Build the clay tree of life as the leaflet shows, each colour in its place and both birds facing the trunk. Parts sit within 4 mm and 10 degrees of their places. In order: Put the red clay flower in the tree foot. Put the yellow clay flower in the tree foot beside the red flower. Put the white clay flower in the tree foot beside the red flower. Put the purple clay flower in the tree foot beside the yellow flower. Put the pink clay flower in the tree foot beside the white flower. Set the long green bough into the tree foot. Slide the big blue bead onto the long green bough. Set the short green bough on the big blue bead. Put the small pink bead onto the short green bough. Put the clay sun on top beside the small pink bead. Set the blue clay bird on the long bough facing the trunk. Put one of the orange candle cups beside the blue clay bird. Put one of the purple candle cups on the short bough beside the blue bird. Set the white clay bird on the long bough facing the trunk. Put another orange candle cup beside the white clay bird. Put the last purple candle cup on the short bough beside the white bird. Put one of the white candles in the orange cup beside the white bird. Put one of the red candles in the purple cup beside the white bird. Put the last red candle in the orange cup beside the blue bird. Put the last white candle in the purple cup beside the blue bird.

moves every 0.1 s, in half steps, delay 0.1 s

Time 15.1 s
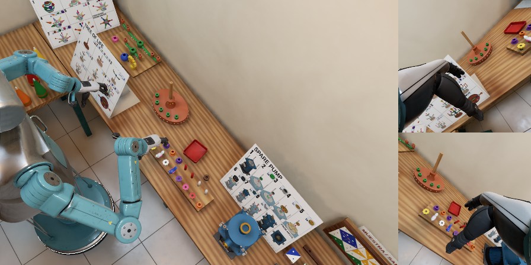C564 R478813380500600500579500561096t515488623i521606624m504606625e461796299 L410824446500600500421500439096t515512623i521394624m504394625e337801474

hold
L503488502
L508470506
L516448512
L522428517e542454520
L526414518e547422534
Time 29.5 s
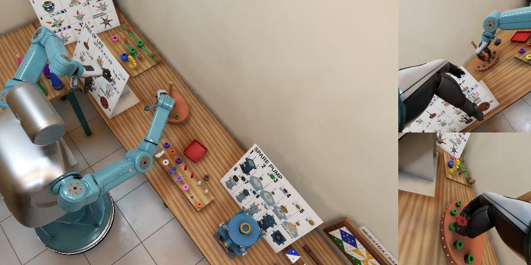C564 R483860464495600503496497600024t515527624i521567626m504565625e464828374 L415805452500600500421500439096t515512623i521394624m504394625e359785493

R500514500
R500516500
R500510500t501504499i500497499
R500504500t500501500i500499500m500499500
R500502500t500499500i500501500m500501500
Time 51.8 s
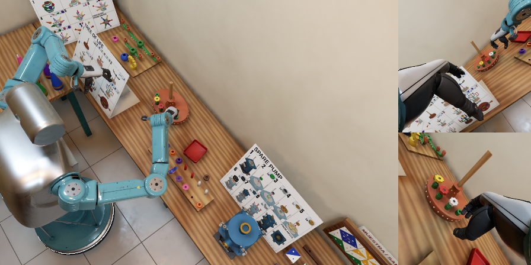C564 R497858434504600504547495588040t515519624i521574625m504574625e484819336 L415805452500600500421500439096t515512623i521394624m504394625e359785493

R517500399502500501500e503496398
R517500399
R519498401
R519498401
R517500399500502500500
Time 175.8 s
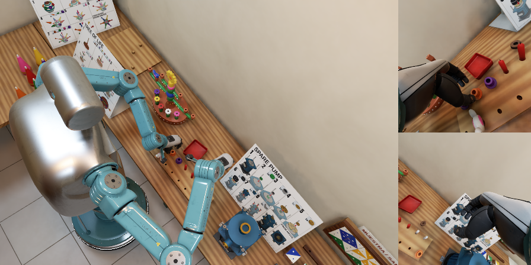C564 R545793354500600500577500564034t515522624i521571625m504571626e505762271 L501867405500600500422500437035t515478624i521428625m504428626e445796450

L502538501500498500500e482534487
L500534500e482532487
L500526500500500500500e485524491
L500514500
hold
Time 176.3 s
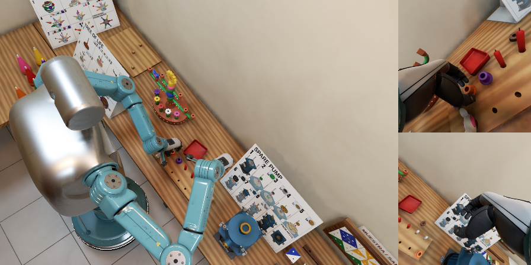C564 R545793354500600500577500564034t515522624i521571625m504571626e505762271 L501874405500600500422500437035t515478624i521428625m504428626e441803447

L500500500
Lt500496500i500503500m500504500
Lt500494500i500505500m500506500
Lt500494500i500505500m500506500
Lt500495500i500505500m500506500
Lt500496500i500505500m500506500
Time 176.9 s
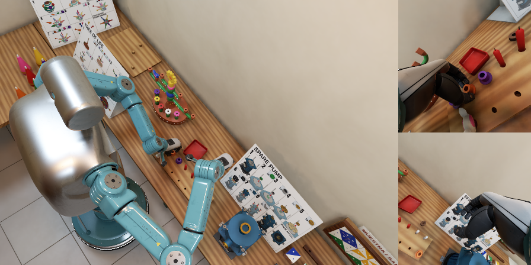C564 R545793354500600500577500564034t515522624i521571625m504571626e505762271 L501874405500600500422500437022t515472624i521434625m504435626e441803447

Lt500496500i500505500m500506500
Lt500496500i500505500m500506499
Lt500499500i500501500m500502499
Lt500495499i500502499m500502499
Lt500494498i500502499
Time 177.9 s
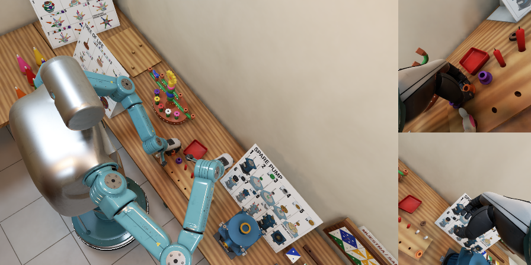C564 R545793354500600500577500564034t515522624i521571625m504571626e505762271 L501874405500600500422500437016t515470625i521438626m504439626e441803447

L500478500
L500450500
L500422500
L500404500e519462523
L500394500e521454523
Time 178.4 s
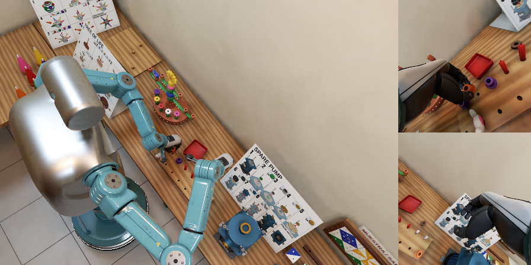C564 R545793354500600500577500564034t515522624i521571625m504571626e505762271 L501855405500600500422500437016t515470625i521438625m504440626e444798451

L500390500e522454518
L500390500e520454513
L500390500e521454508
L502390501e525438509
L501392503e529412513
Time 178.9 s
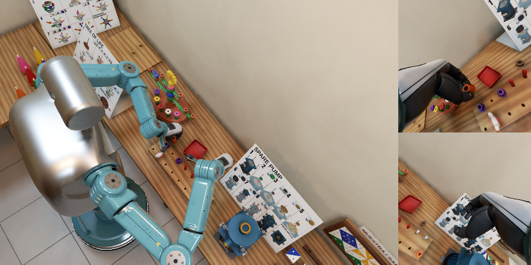C564 R545793354500600500577500564034t515522624i521571625m504571626e505762270 L501829405500600500422500437016t515470625i521438625m504440626e449784455

L498396518e522392525
L493404538e505384541
L488426568e481392561
L485450589e457418577
L482468602e441454581
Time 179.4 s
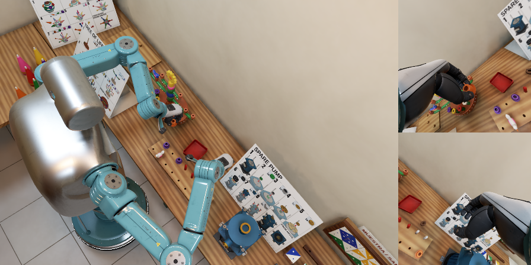C564 R545793354500600500577500564034t515522624i521571625m504571626e505763271 L498806421500600500422500437016t515470625i521438625m504440626e447757469

L480476605e430478579
L477480606e423488575
L475482605e417490569
L475482605e415492561
L474482606502498501500e411494556
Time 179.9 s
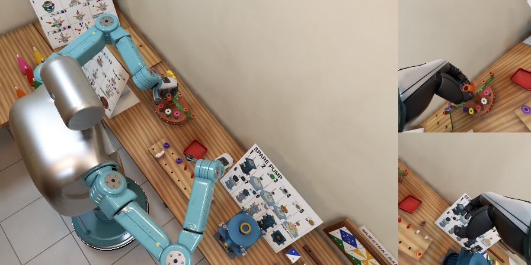C564 R545793354500600500577500564034t515522624i521571625m504571626e505762270 L491801449500600500422500437016t515470625i521438625m504440626e426753488

L471482604e412504547
L467480602
L465482603
L463480602
L461482601
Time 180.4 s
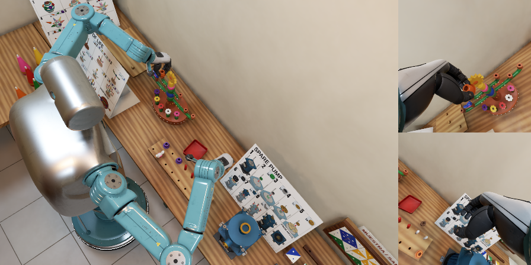C564 R545793354500600500577500564034t515522624i521571625m504571626e505762270 L481796477500600500423500437016t515470624i521438625m504440626e401754498

L461482601
L458482599
L458484599e423494502
L459504592
L463528583
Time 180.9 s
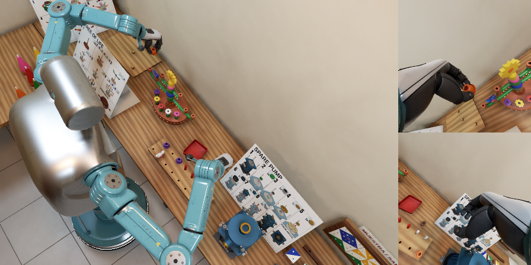C564 R545793354500600500577500564034t515522624i521571625m504571626e505762270 L471793500500600500423500436016t515470624i521438625m504440626e381754499

L474558557
L487578529
L495590509
L499592502
L500590500
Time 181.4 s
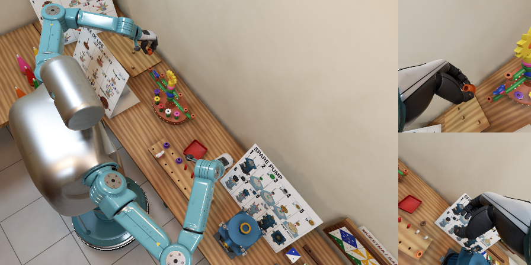C564 R545793354500600500577500563034t515522624i521571625m504571626e505762270 L468813509499600501423500436016t515470624i521438625m504440626e376760498

L500588500
L500572500
L500550500e509508501
L501526498
hold
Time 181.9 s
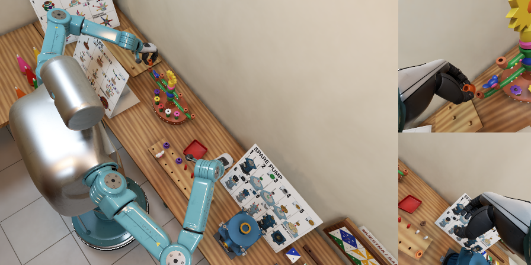C564 R545793354500600500577500563034t515522624i521571625m504571626e505762271 L468830509500600501423500436016t515470624i521438625m504440626e377764498

hold
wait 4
L498506499
L497514498501500498500
L497518498
L498518499501500498500
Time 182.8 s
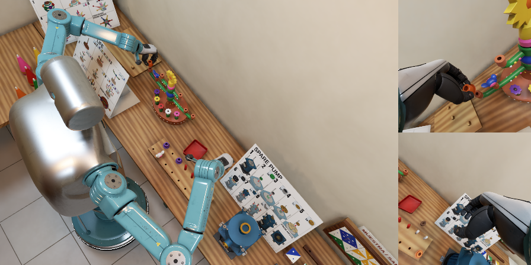C564 R545793354500600500577500564034t515522624i521571625m504571626e505762271 L467832508500600501423501436016t515470624i521438625m504440626e377765498

L500514500
L500512500
L500510500
L500508500
L500504500
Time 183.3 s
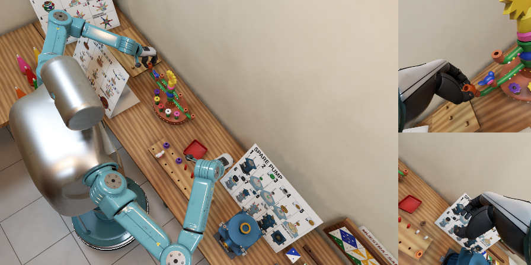C564 R545793354500600500577500564034t515522624i521571625m504571626e505762271 L467835508501600501423501436016t515470624i521438625m504440626e377766498

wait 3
L500500500
hold
hold
L500508500
L500514500
L500514500
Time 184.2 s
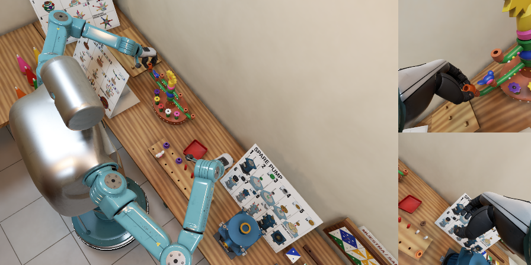C564 R545793354500600500577500564034t515522624i521571625m504571626e505762271 L467837508501600501423502436016t515470624i521438625m504440626e378767498

L500510500t500496499i499503499
Lt500499500i500501500m500501500
Lt500501500i500499500m500499500
Lt500501500i500498500m500498500
Lt500502500i500498500m500498500
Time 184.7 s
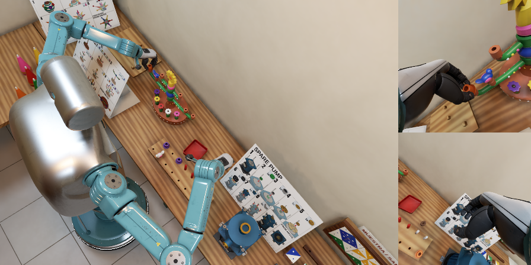C564 R545793354500600500577500564034t515522624i521571625m504571626e505762271 L467838508501600501423502436018t515471625i521437626m504439626e378767498

Lt500502500i500497500m500497500
Lt500505500i500495500m500493500
Lt500503500i500495500m500493499
Li500497500
hold
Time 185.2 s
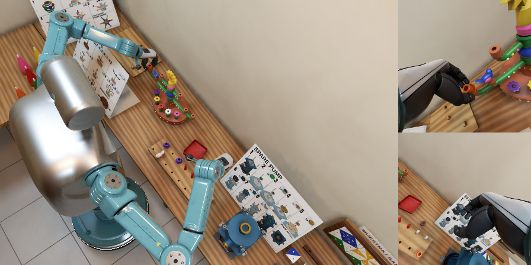C564 R545793354500600500577500564034t515522624i521571625m504571626e505762271 L467838508501600501423502436029t515476625i521432626m504431626e378767498

Lm500500499
Lm500501500
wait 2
L500478500
L500450500
L500420500
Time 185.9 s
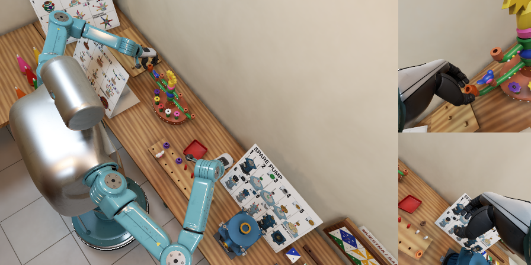C564 R545793354500600500577500564034t515522624i521571625m504571626e505762271 L467831508501600501423502436029t515476625i521431626m504431625e377766498

L500402500
L501392498
L501390498
L503390495e499466502
L507396485t500501500i500498500m500498500e511466502
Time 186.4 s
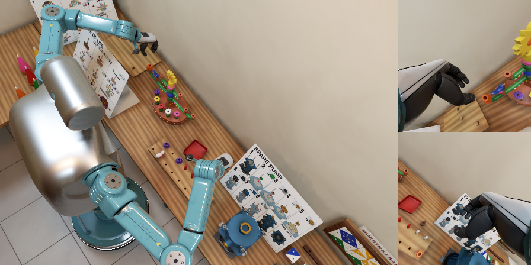C564 R545793354500600500577500564034t515522624i521571625m504571626e505762271 L467805508501600501423502436029t515476625i521431626m504431625e374758498

L523420460499504502500t500503500i500497500m500497500
L539452430499506502500
L548488412500508500500
L552510405500508500500
L548520403500508500500e578498496
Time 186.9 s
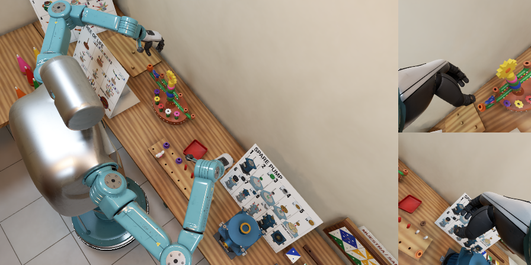C564 R545793354500600500577500563034t515522624i521571625m504571626e505762271 L479795487501600501419501441035t515479625i521428626m504428625e388755499

L543520400499510502500
L540520398500510500500
L538520397500510500500
L534520396500508500500
L529520396497508501500e581502472
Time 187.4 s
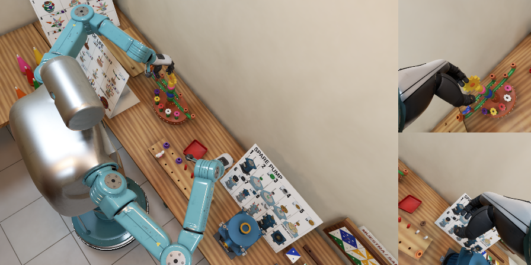C564 R545793354500600500577500563034t515522624i521571625m504571626e505763271 L488800462500600501415501448035t515479625i521428626m504428625e410756496

L526522394497510501500
L521520393500510500500
L514520394500510500500
L506522391500508500500
L500528394500508500500e571512445
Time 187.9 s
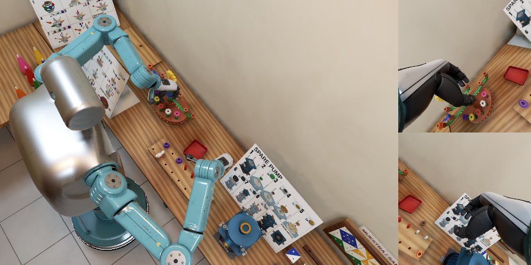C564 R545793354500600500577500563034t515522624i521571625m504571626e505763271 L493806430500600501411500455035t515479625i521428626m504428625e432759484

L497536399497508501500e563516445
L496554422497506501500e545530455
L497574448500504500500
L497586475
L498592492498502499500
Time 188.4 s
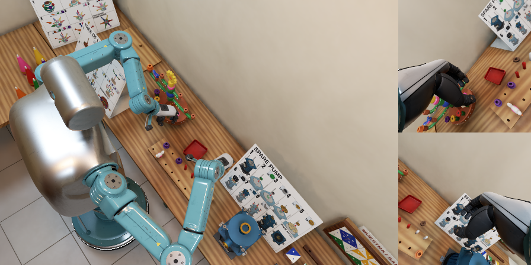C564 R545793354500600500577500564034t515522624i521571625m504571626e505763271 L493822415500600501409500459035t515479625i521428626m504428625e443768473

L498594499e491550495
L500592500e494546491
L500592500e493548489
L500592500e491550488
L500592500e491548485
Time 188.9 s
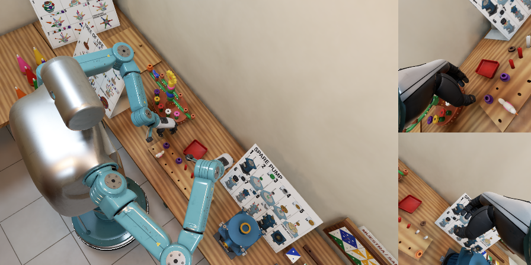C564 R545793354500600500577500564034t515522624i521571625m504571626e505763271 L493847415500600500409500460035t515479625i521428626m504428625e441781470

L499588502e490546482
L499572502
L498552499
L498528499
hold
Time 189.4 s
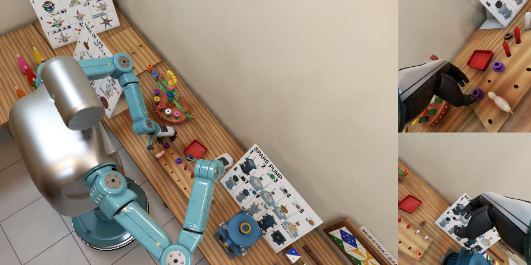C564 R545793354500600500577500564034t515522624i521571625m504571626e505762271 L492864415500600500409500460035t515479625i521428626m504428625e439790467

hold
hold
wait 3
L502510501
L502524501
L501534498
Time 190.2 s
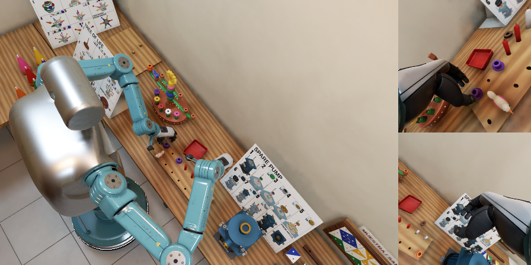C564 R545793354500600500577500563034t515522624i521571625m504571626e505762271 L493867415500600500409500460035t515479625i521428626m504428625e438791466

L501538498502500501500
L500534500e501512487
L500526500
L500514500
hold
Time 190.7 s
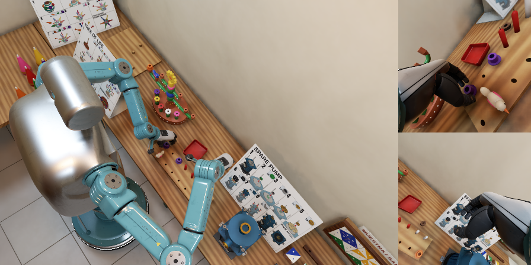C564 R545793354500600500577500564034t515522624i521571625m504571626e505762270 L493874415499600500409500460035t515479625i521428626m504428625e438795464

hold
Lt500495500i500504500m500503500
Lt500493500i500506500m500505500
Lt500493500i500506500m500505500
Lt500494500i500506500m500505500
Lt500495500i500506500m500505500
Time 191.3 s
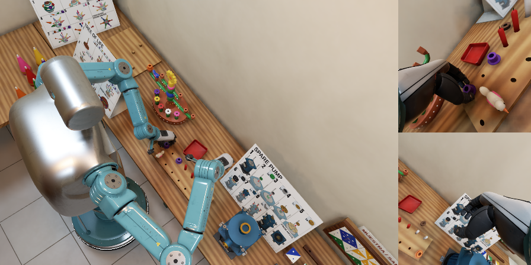C564 R545793354500600500577500564034t515522624i521571625m504571626e505762270 L493874415500600500409500460022t515471625i521435626m504434625e438795464

Lt500495500i500506500m500505500
Lt500500499i500502500m500505500
Lt500500499m500506500
Lm500506500
Lm500503500
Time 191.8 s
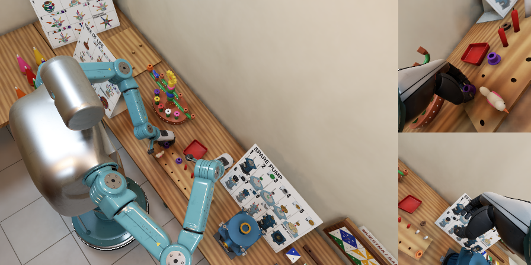C564 R545793354500600500577500564034t515522624i521571625m504571626e505762270 L493874415500600500409500460017t515472625i521438626m504442626e438795464

Lt501494499i500505499m500500499
hold
Lt500493499m500500499
Lt500494499m500501499
Lt500495499
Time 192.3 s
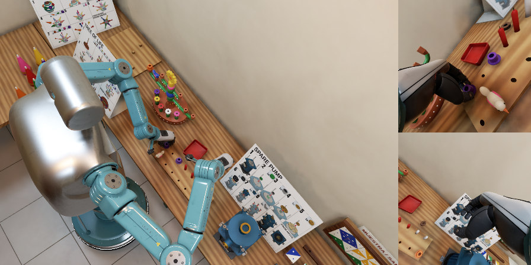C564 R545793354500600500577500564034t515522624i521571625m504571626e505762270 L493874415500600500409500460016t515471625i522439626m504441625e438795464

hold
hold
L500478500
L500454500
L500428500e510462522
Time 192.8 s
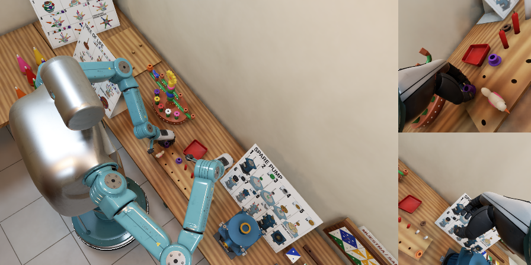C564 R545793354500600500577500564034t515522624i521571625m504571626e505762270 L493869415500600500409500460016t515471625i522439626m504441625e438793465

L500410500e513450525
L500400500e511446523
L500396500e511446521
L501396498t501494499e511444516
L502396501i499505499e509444515
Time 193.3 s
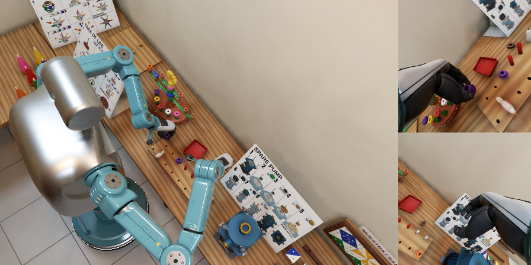C564 R545793354500600500577500564034t515522624i521571625m504571626e505762271 L493843415500600500409500460016t515471625i522439626m504441625e441779471

L502398513e502442520
L502404527i499505498e492442528
L503418552e473446540
L505434571e457452551
L505444588
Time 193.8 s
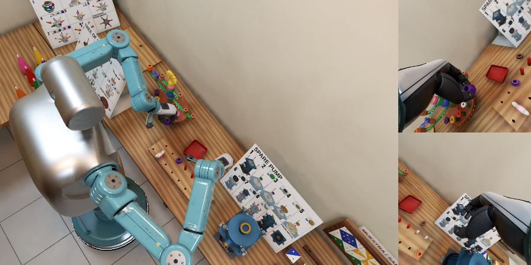C564 R545793354500600500577500564034t515522624i521571625m504571626e505762270 L493819426500600501409500460016t515471625i521439626m504441625e436764480

L501452593500498500500
L496454594
L492454594
L490454592
L489454594e425470534
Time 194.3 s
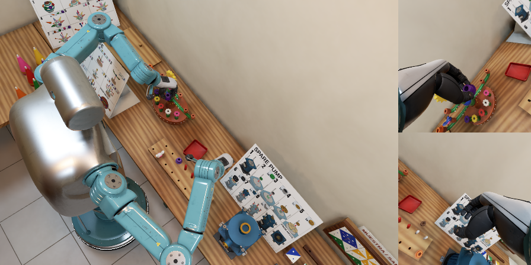C564 R545793354500600500577500564034t515522624i521571625m504571626e505763271 L491805453500600500409500459016t515471625i521439626m504441625e417757493

L487454593
L485454592500498500500
L484454591
L481456592
L479470591
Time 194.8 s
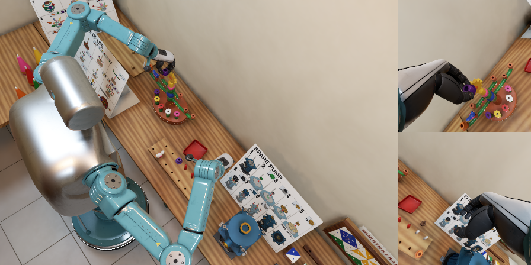C564 R545793354500600500577500564034t515522624i521571625m504571626e505762270 L487794475500600500409500458016t515471625i521439626m504441625e399752498

L480490586
L486530557
L493566526e482520503
L497584508e492524502
L499582502e494528501
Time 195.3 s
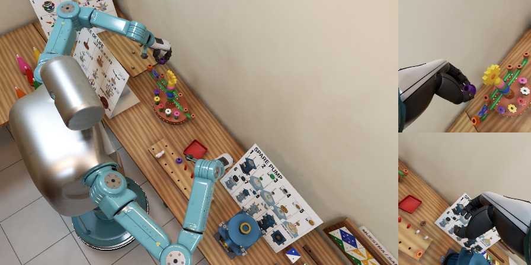C564 R545793354500600500577500563034t515522624i521571625m504571626e505763271 L484804488500600500409500458016t515471625i521439626m504441625e391756499

L500568500e500522500
L500548500e501520498
L500526500e501514498
Le500502500
hold
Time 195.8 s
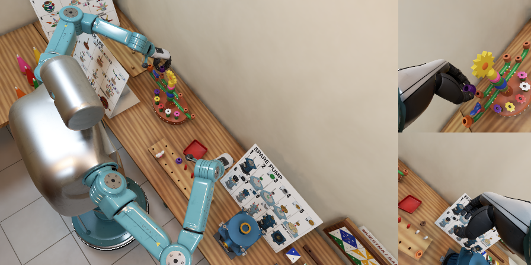C564 R545793354500600500577500564034t515522624i521571625m504571626e505762270 L484815489500600500409500458016t515471625i521439626m504441625e391760499

hold
hold
hold
hold
L501508498498500499500
L501514498
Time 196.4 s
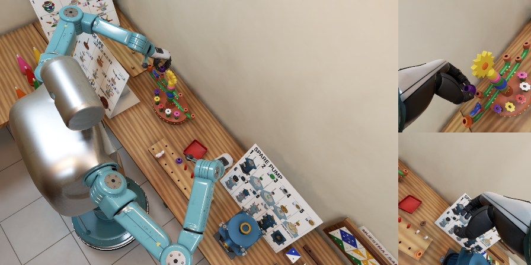C564 R545793354500600500577500564034t515522624i521571625m504571626e505762271 L484815488500600500409500458016t515471625i521439626m504441625e391760499

L500518500498500499500
L500518500498500499500
L502514501
L500510500
L500510500
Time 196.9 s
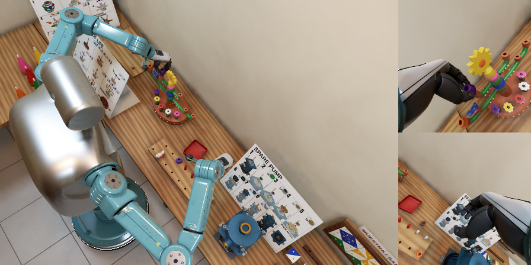C564 R545793354500600500577500564034t515522624i521571625m504571626e505762271 L484819488501600499409500458016t515471625i521439626m504441625e391762499

L500508500
L500504500
L500502500
hold
hold
hold
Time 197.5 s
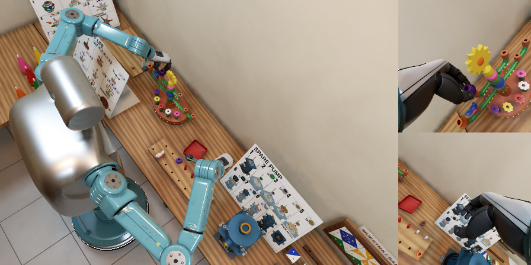C564 R545793354500600500577500564034t515522624i521571625m504571626e505762271 L484821488501600499409500458015t515471625i521439626m504441625e391762499

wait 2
L500506500
L500514500
L500514500
L500510500t500495498i500503499m500501500
Lt500498500i500501500m500501500
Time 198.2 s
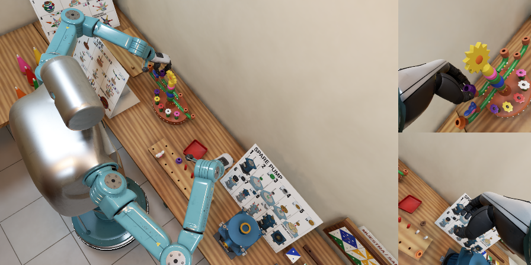C564 R545793354500600500577500564034t515522624i521571625m504571626e505762271 L484823488501600499409500458016t515471625i521439626m504441625e392764499

L500502500t500501500i500499500m500499500
Lt500502500i500499500
Lt500502500i500498500m500498500
Lt500502500i500497500m500497500
Lt501505500i500494500m500493500
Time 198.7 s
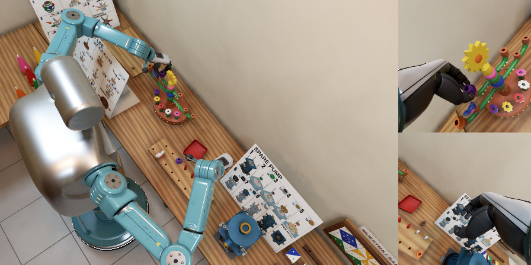C564 R545793354500600500577500564034t515522624i521571625m504571626e505762271 L484823488501600499409500458020t514473625i521436626m504439625e392764499

Lt501503500m500493500
Lm500494500
hold
hold
Lt500499499
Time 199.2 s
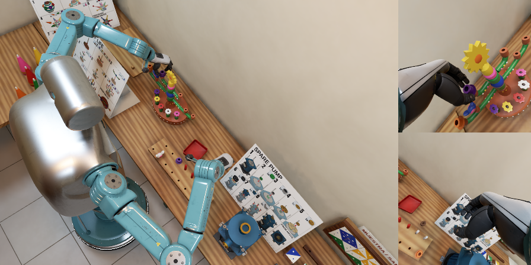C564 R545793354500600500577500564034t515522624i521571625m504571626e505762271 L484823488501600499409500458029t515475624i521431626m504431625e392764499

hold
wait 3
R495510511500492500500t500502500i500498500m500498500 L499482506
R491520523500484500500t500505499i500496499m500497499 L496466518
R486534534500476500500t500502500i500499500m500499500 L490476550
R483546543500468500500t500499500 L487496579
